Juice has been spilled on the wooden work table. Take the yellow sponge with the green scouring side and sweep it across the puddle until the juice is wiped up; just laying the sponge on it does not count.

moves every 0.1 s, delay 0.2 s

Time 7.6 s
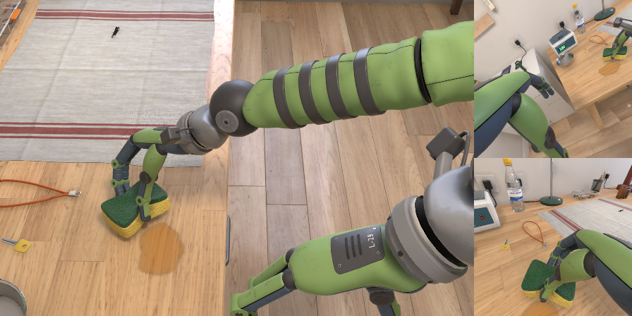C545 R459671397465588468433500574043t514510646i524567644m506569645e582583378 L519620315500600500600500498118t515527641i523390644m506390644e616502306

R528503471i499497500e513482473
R530501468e515479472
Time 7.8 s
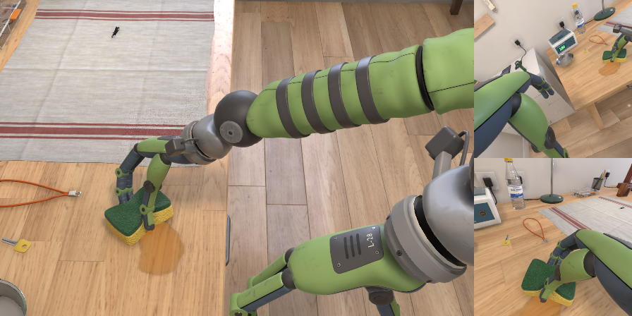C545 R461672393464588468433500574043t515511646i524568644m506569645e584582374 L519620315500600500600500498118t515527641i523390644m506390644e616501306

R531501467e515480473
R532501466e516480474
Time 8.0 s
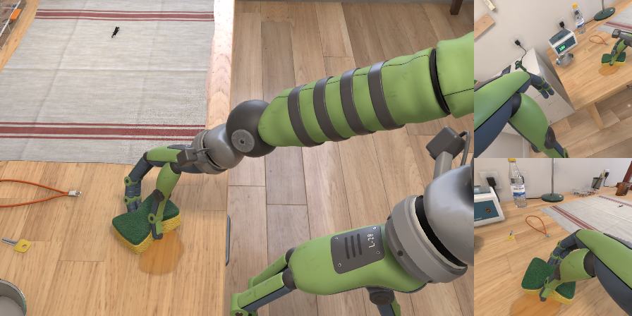C545 R466672388464588468433500575043t515512646i523569645m506570645e586578370 L519620315500600500600500498118t515527641i523390644m506390644e616502306

R532501466e516481476
R530501466e517483477
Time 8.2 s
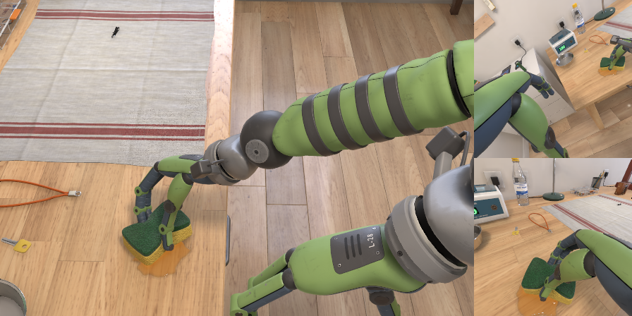C545 R471672383464588468433499575043t515512646i523569645m506570645e589574366 L519621315500600500600500498118t515527641i523390644m506390644e616502306

R526501467e518493474
R511500472e519518469
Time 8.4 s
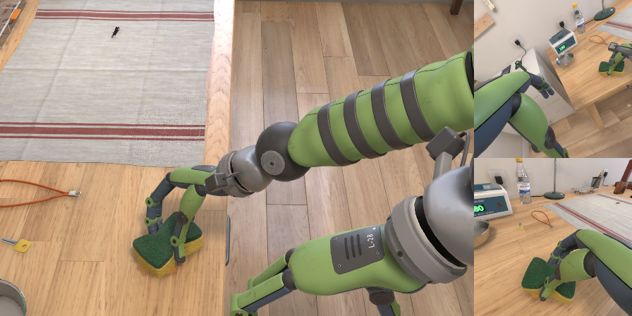C545 R476672378464587468433499575043t515512646i523569645m506570645e591570362 L519620315500600500600500498118t515527641i523390644m506390644e616502306

R495500479e515537473
R482500494e503542489
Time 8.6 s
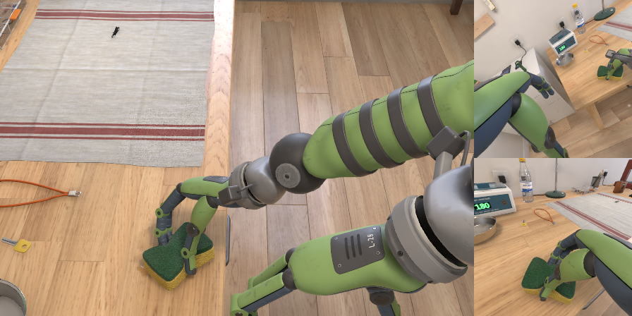C545 R479672373464588468433500575043t515512646i523569645m506570645e594570358 L519620315500600500600500498118t515527641i523390644m506390644e616502306

R475500510e492534508
R472500524e482525523
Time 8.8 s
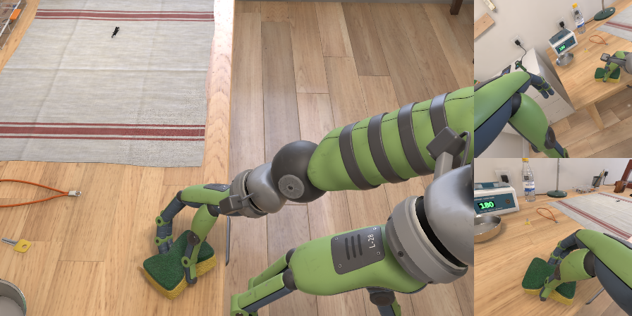C545 R476672370464588468433500574042t515512646i523569645m506570645e596577354 L519620315500600500600500498118t515527641i523390644m506390644e616502306

R470500532e479523531
R470500535
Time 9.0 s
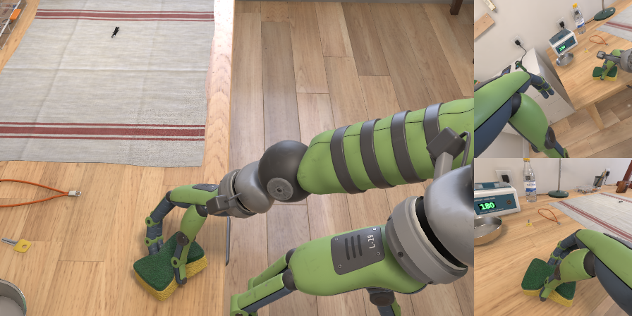C545 R472672373464588468433500574042t516512646i523568645m506569645e594581357 L519620315500600500600500498118t515527641i523390644m506390644e616502306

R471500535
R472499535
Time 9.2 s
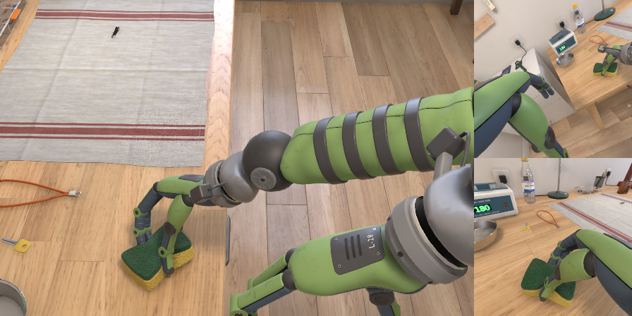C545 R467672378465588468433500574042t516512646i523568645m506569645e590584362 L519620315500600500600500498118t515527641i523390644m506390644e616502306

R474497533
R478486530500499501500
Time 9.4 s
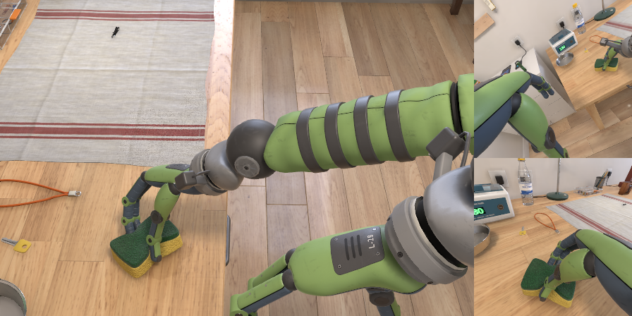C545 R462672383465588468433500574042t516512646i523568645m506569645e587587368 L519620315500600500600500498118t515527641i523390644m506390644e616502306

R485476527
R492471531500497501500
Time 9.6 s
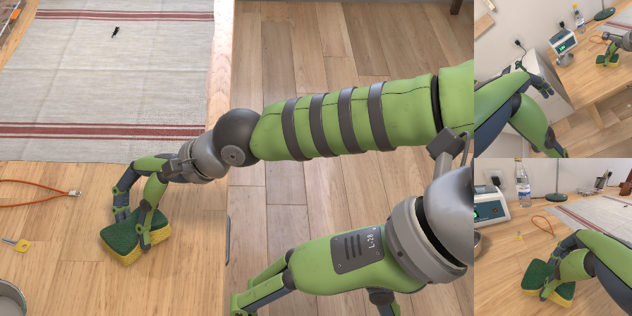C545 R458672388465588468433500574042t516512646i523568645m506569645e584589373 L519620315500600500600500498118t515527641i523390644m506390644e616502306

R499476539500495501500e490473525
R503485546500494500500e489473532
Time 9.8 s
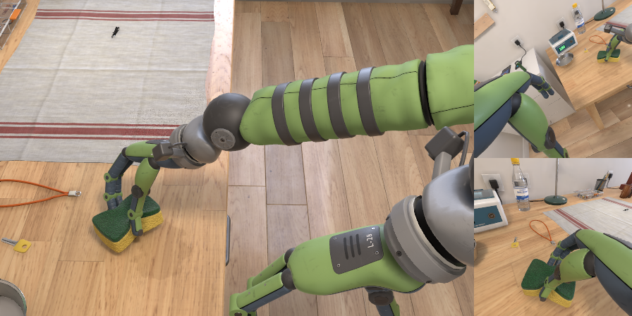C545 R456667393465588467432500573042t516512646i523568645m506569645e583586377 L519620315500600500600500498118t515527641i523390644m506390644e616502306

R504492545500493500500e489477536
R505496537500494500500e490480535
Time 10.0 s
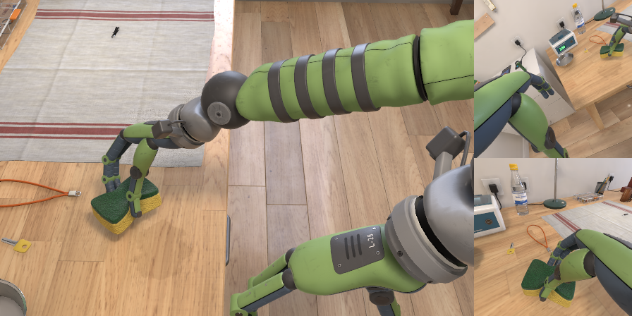C545 R456664400465588466430500571042t516512646i523568645m506569645e581581381 L519621315500600500600500498118t515527641i523390644m506390644e616502306

R504498528
R503499516500497500500
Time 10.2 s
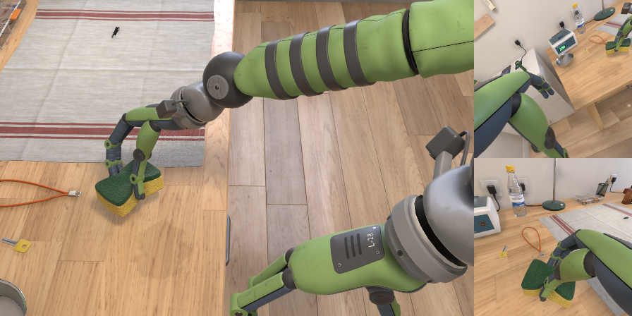C545 R456663407467588465427500569042t516512646i523568645m506569645e579577387 L519620315500600500600500498118t515527641i523390644m506390644e616502306

hold
R502499503
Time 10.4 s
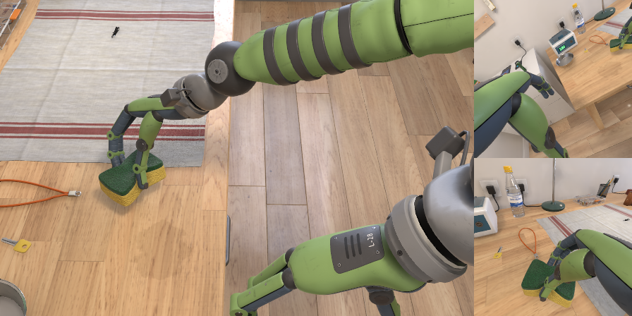C545 R456663410467588464426500567042t516512646i523568645m506569645e578575391 L519620315500600500600500498118t515527641i523390644m506390644e616502306

hold
hold
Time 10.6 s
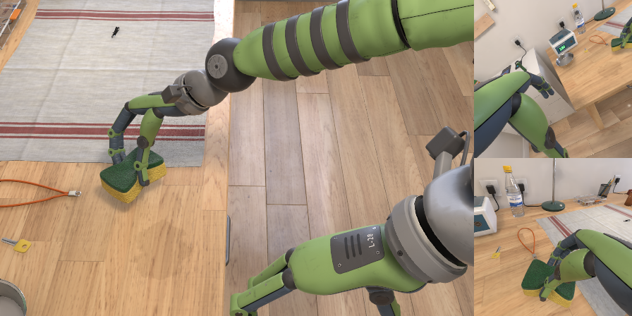C545 R456663411468588464425500567042t516512646i523568645m506569645e578575392 L519620315500600500600500498118t515527641i523390644m506390644e616502306

hold
hold
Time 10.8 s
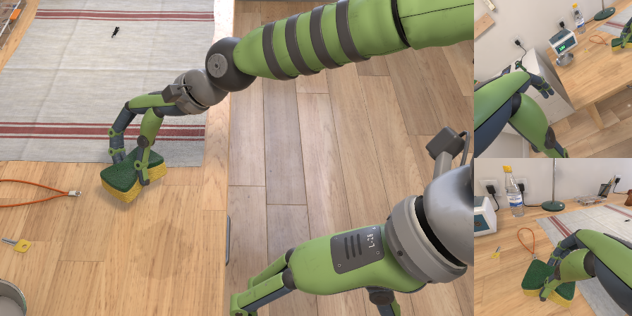C545 R457663411468588464425500567042t516512646i523568645m506569645e578574392 L519620315500600500600500498118t515527641i523390644m506390644e616502306

hold
hold
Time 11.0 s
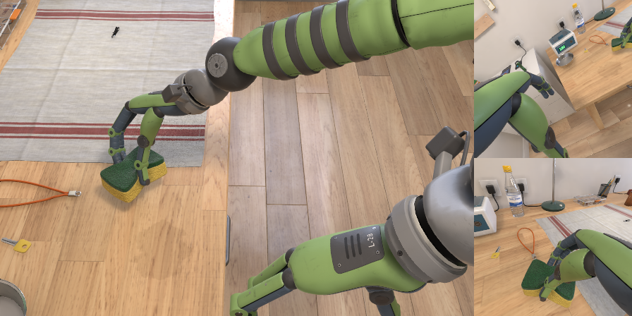C545 R457663411468588464425500567042t516512646i523568645m506569645e578574392 L519620315500600500600500498118t515527641i523390644m506390644e616502306

R502500499
hold
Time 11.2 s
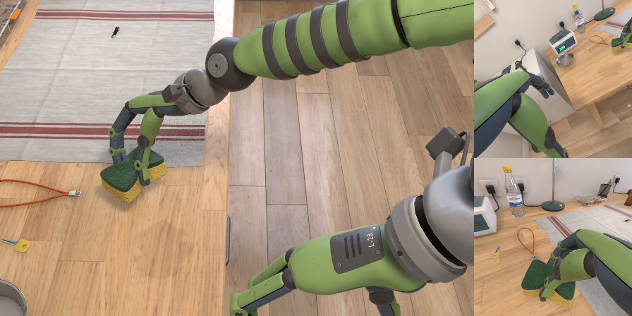C545 R457663411468588464425500567042t516512646i523568645m506569645e578574392 L519620315500600500600500498118t515527641i523390644m506390644e616502306

hold
hold
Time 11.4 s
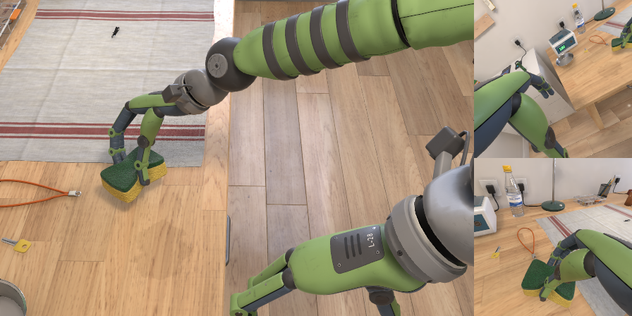C545 R457664411468588464425500567042t516512646i523568645m506569645e578575392 L519620315500600500600500498118t515527641i523390644m506390644e616502306

hold
R501508501
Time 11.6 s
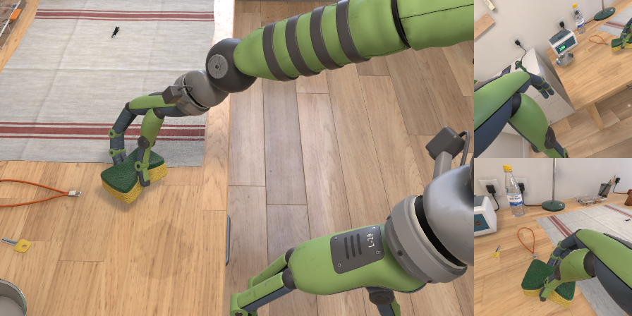C545 R457664411468588464425500567042t516512646i523568645m506569645e578575392 L519620315500600500600500498118t515527641i523390644m506390644e616502306

R501518501
R501524501
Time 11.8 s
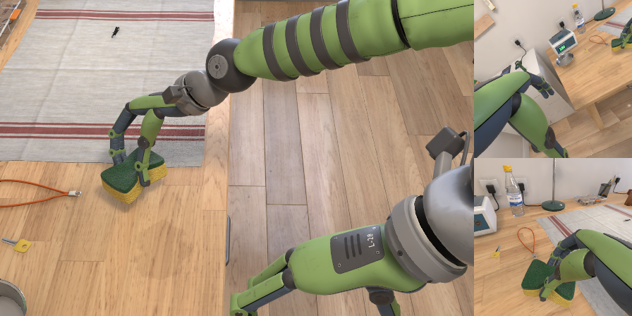C545 R457664411468588464425500567042t516512646i523568645m506569645e578575392 L519620315500600500600500498118t515527641i523390644m506390644e616502306

R501521500
R501513500
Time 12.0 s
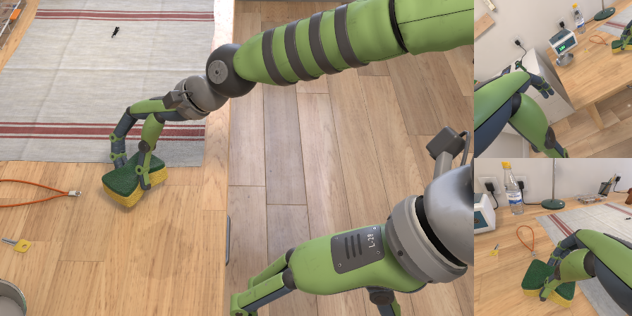C545 R457668411468588464425500567042t516512646i523568645m506569645e578578393 L519620315500600500600500498118t515527641i523390644m506390644e616502306

hold
hold
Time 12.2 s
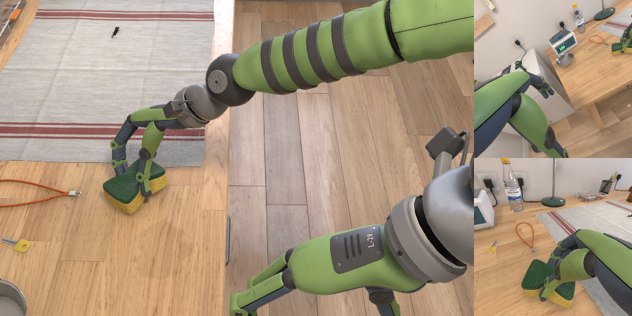C545 R457671411468588464425500567042t516512646i523568645m506569645e577580394 L519620315500600500600500498118t515527641i523390644m506390644e616502306

hold
Ri500497499
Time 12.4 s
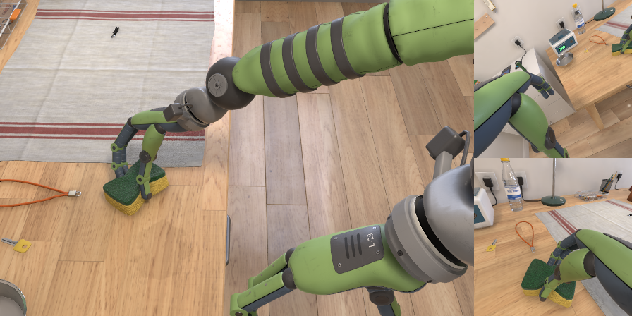C545 R456672411468588464425500567042t516512646i523568645m506569645e577581394 L519620315500600500600500498118t515527641i523390644m506390644e616502306

Rt499497500i500504500m500503500
Rt499485499i500516500m500516500
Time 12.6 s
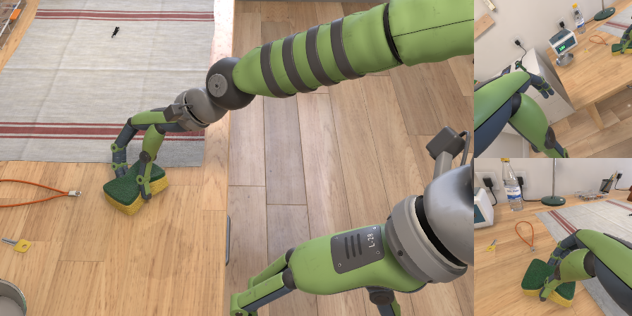C545 R456672411468588464425500567042t516512646i523568645m506569645e577581394 L519620315500600500600500498118t515527641i523390644m506390644e616502306

Rt500479497i500523499m500520499
Rt500482496i500520498m500519498
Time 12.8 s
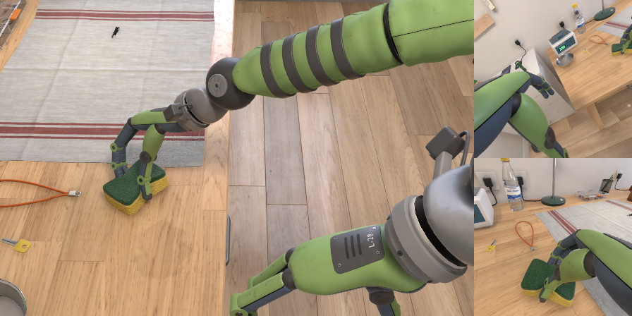C545 R456672411468588464425500567057t515504646i523576645m506576645e577581394 L519620315500600500600500498118t515527641i523390644m506390644e616502306

Rt500488497i500510499
Rt500496499m500504500
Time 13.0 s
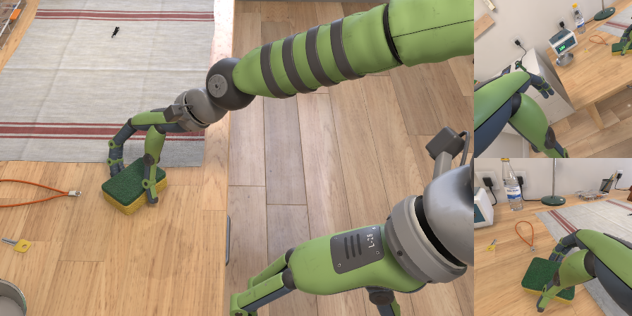C545 R456672411468588464425500567085t515491644i523591644m506590644e577581394 L519620315500600500600500498118t515527641i523390644m506390644e616502306

hold
R502497500t500501500
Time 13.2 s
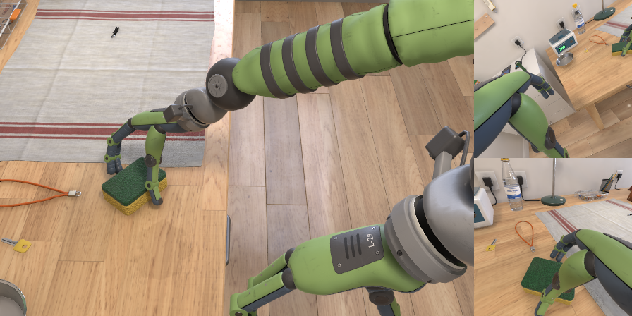C545 R456672411468588464425500567093t515486642i523594644m506595643e577581394 L519620315500600500600500498118t515527641i523390644m506390644e616502306

R502488500
R502476500
